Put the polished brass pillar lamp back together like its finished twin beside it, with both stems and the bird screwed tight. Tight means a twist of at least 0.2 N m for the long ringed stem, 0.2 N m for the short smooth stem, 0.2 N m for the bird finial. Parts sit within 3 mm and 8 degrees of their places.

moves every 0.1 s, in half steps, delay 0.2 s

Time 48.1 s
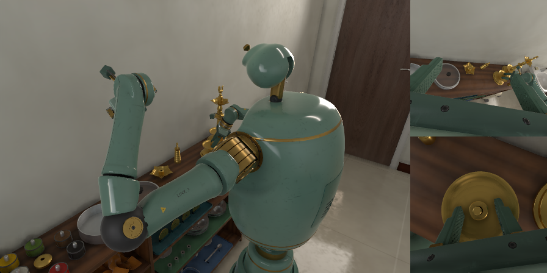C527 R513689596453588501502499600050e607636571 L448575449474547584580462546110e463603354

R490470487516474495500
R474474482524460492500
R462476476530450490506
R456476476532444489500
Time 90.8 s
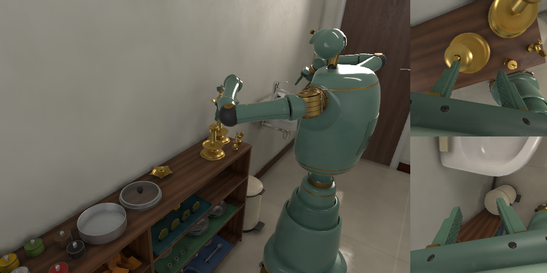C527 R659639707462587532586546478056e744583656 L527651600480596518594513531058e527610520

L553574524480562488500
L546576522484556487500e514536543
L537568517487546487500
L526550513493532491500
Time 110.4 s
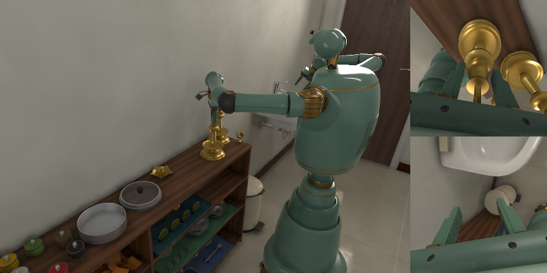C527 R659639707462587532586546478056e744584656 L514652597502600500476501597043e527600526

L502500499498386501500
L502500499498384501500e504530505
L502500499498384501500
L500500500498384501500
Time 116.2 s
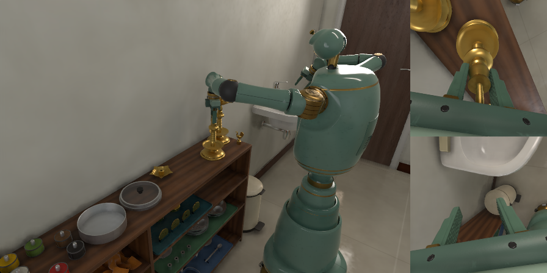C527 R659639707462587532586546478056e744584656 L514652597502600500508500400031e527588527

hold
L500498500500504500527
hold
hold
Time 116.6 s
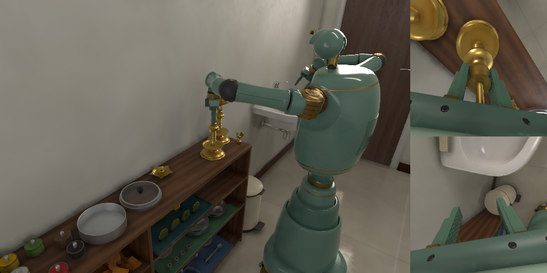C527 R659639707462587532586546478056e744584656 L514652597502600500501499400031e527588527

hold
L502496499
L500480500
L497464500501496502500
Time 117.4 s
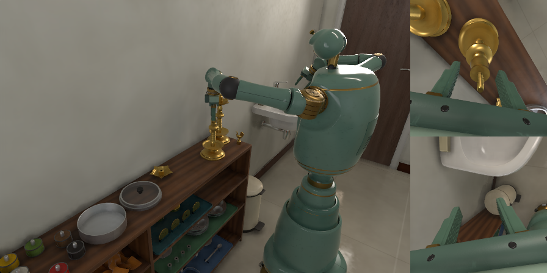C527 R659639707462587532586546478056e744584656 L513646597500600501506501400058e528585526

L446496471513434510500
L448506460513434510500
L451514452513436510500
L453522448513436510500
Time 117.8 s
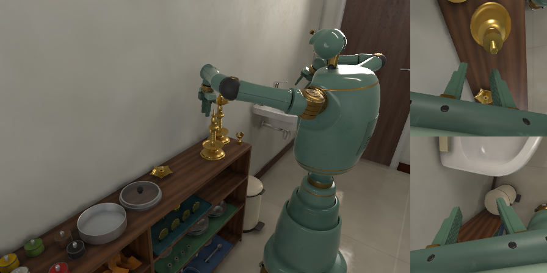C527 R659639707462587532586546478056e744584656 L502641593491599507548510413037e527585520

L452526446516434507500
L453530445518436506500
L455534447518436506500
L453538448519436505500
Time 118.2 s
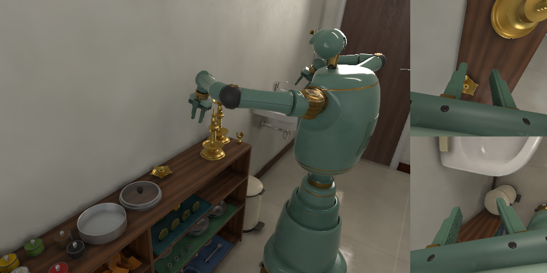C527 R659639707462587532586546478056e744584656 L491646582481598511583522449037e527590509

L452542449522436505500
L454544449522436505500
L456548448525438506500
L453550448527440504500
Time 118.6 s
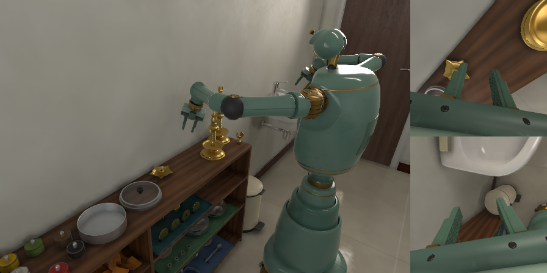C527 R659639707462587532586546478056e744584656 L480654570471595514596529499037e529596499

L453556448528440503500
L454560449531440503500
L456564448531440503500
L456566448532442502500
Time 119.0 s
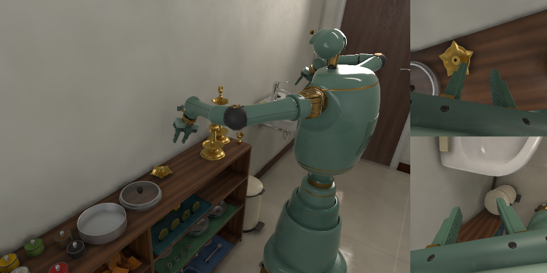C527 R659639707462587532586546478056e744584656 L469666559462591516583526549037e531604492

L459562456531448503500
L466554461527456502500
L475540472521468501500
L483526483514480502500
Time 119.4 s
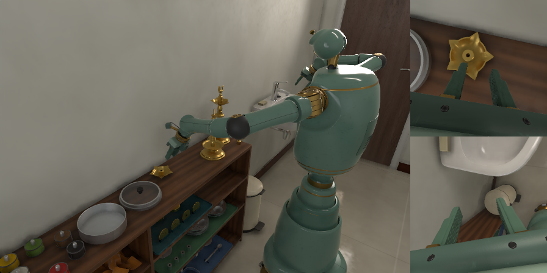C527 R659639707462587532586546478056e744584656 L459680548453586519553510584037e533611489

L493514491507490502500
hold
L500498500500500500500
L501498502
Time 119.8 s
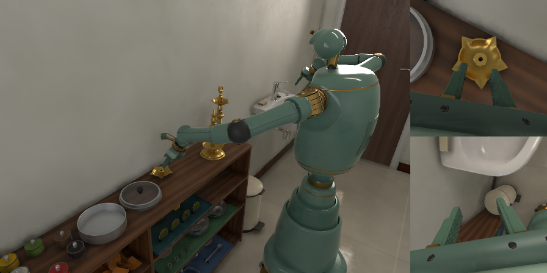C527 R659639707462587532586546478056e744584656 L455687544450584520538500593037e534615489

L500502503
L491516507
L480530513
L476542514
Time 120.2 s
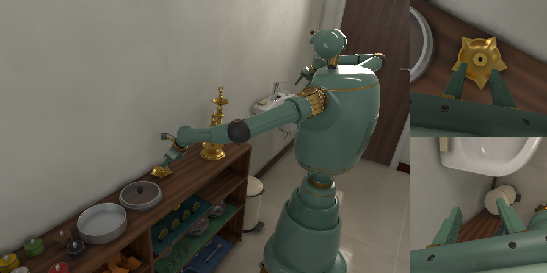C527 R659639707462587532586546478056e744584656 L455687544450584520538500593037e534615489

L474544513
L481534508
L488520504
L494510502
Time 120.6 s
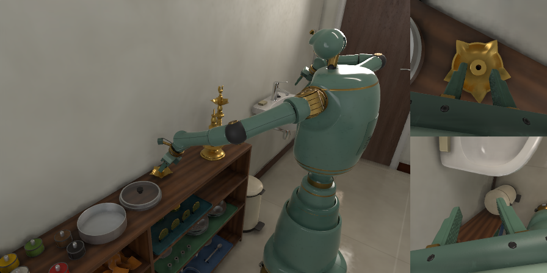C527 R659639707462587532586546478056e744584656 L449695547450584520538500593037e532621499

L496504501500500500463
L497502500
L500500500498502501500
hold
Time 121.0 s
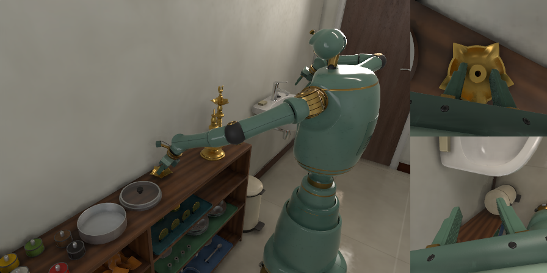C527 R659639707462587532586546478056e744584656 L447698548450584520538500593027e532624503

hold
hold
hold
L503480500
L505454503
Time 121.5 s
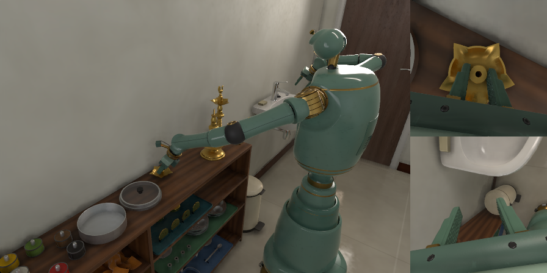C527 R659639707462587532586546478056e744584656 L447698548450584521538500592027e532624503

L517424515502502499500
L532402528502504499500
L547394537503506498500
L557398546503508498500
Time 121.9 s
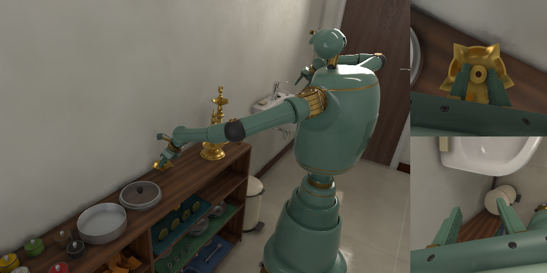C527 R658639707462587532586546478056e744584656 L450687550450584521539500592027e532618498

L563402550503510498500
L564402551505510496500e500460484
L567404554505510496500e501464489
L569406555503510498500e499466496
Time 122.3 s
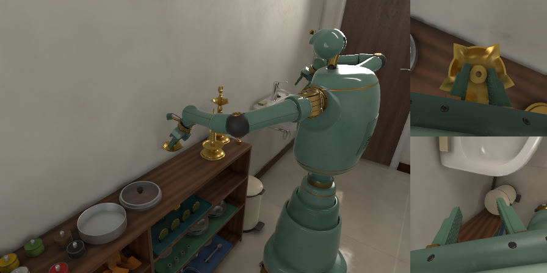C527 R659639707462587532586546478056e744584656 L464665559453585526545498589027e533609489

L571408556503510498500
L571410556503510498500
L573412559503510498500
L577414561504510499500
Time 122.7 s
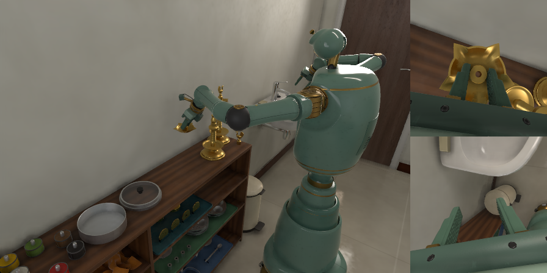C527 R659639707462587532586546478056e744584656 L479646571457585531551495586027e532601488

L581422563503512500500
L585432568501512502500
L585456568498512504500
L581480566495512507500
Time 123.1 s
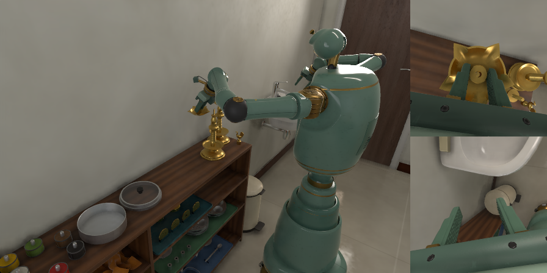C527 R659639707462587532586546478056e744583656 L497629584460585535558494581027e530595494

L560502549495510507500
L538514531497506505500
L518510513
L506502501500502500500
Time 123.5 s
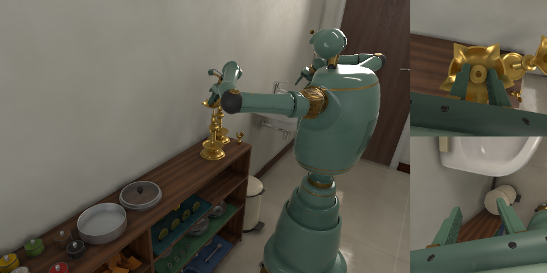C527 R659639707462587532586546478056e744583656 L512626596459584535564500577027e528592505

L502498499
hold
hold
hold
L504500499498500501500
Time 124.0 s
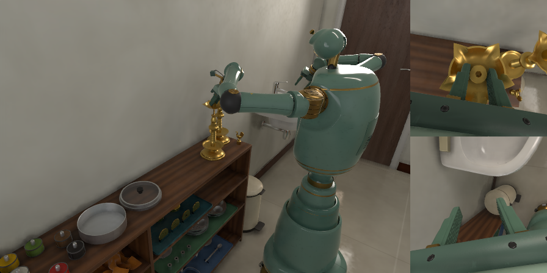C527 R659639707462587532586546478056e744583656 L513628597459584535565500576027e527592507

L507504499497500500500
L507508499
L504510499
L502510499
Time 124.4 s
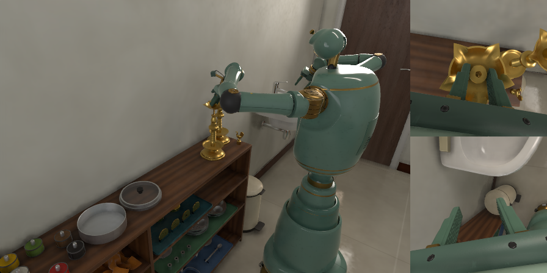C527 R659639707462587532586546478056e744583656 L514628597459585534565501576027e527592508

L502512499
hold
hold
hold
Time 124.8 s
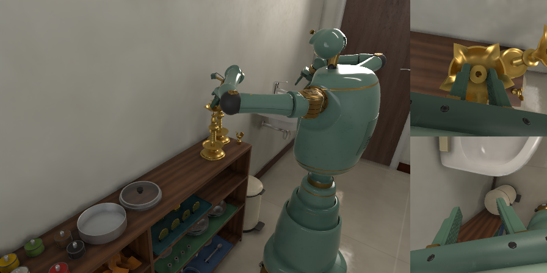C527 R659639707462587532586546478056e744583656 L514632597459585534565501576027e527594508

L500508500e500496497
L500518500
L500522497
L502522499
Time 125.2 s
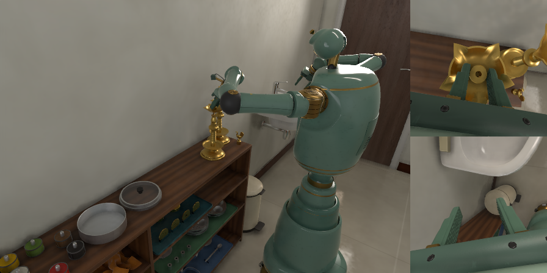C527 R659639707462587532586546478056e744583656 L514633598459585534565501576027e527593508

L502518499
L502514499500500500510
L502506499500498500500
hold
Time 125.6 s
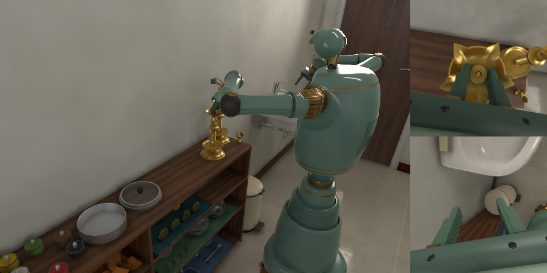C527 R659639707462587532586546478056e744583656 L514638597459585534565501576028e527596507

hold
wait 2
L508484494
L520468487
L547460485500506500500
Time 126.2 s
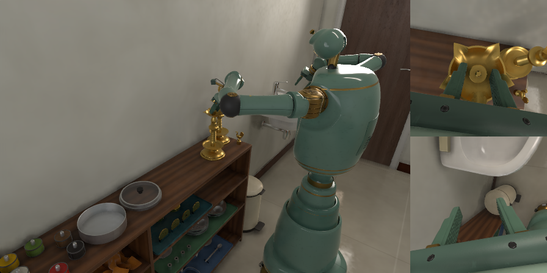C527 R659639707462587532586546478056e744583656 L514638597459585534565501576037e527596508

L572464488497516500515
L592482493494526499500
L602504503496532498500
L595536516499538498500
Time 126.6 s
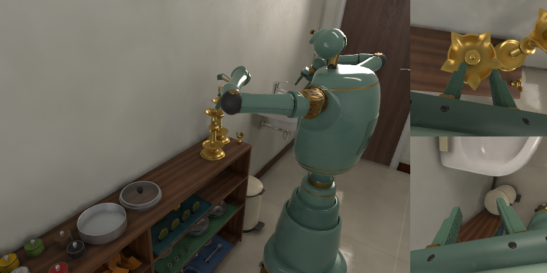C527 R659639707462587532586546478056e744583656 L524631595461585536569502572049e528592506

L580564526502542499500
L560584534503544498500
L546596538504544499500
L534602542507542499500
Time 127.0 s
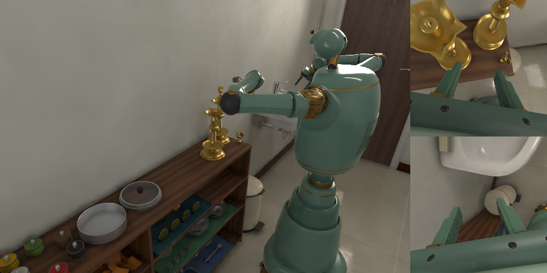C527 R659639707462587532586546478056e744583656 L544638598471585544586503551052e527596509

L525604541509542498500e507564505
L518604542512542498500e510560502
L514604543514540499500e512562506
L510594538514536499500e512554508
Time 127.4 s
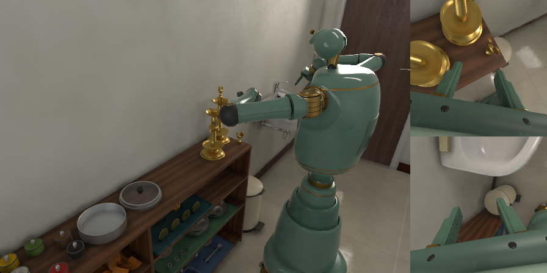C527 R659639707462587532586546478056e744583656 L551660607488583554598501521052e527609512

L506582533513532500500
L502560524511522501500
L502540516508514501500
L502520506
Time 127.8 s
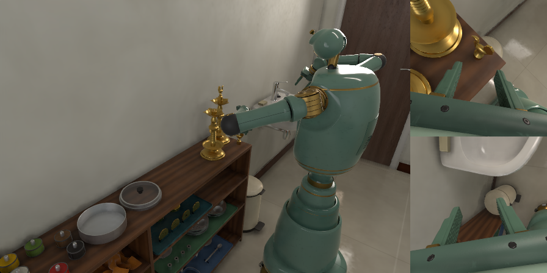C527 R659639707462587532586546478056e744584656 L553680616504578563600500493052e530621515

L500506500502502499500
hold
L500500500
hold
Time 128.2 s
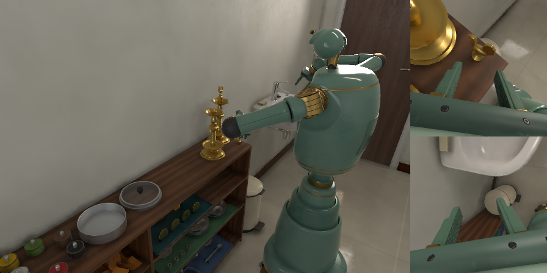C527 R659639707462587532586546478056e744584656 L553685618509576565599500487052e531624516

hold
hold
hold
L501500502
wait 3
L499514508
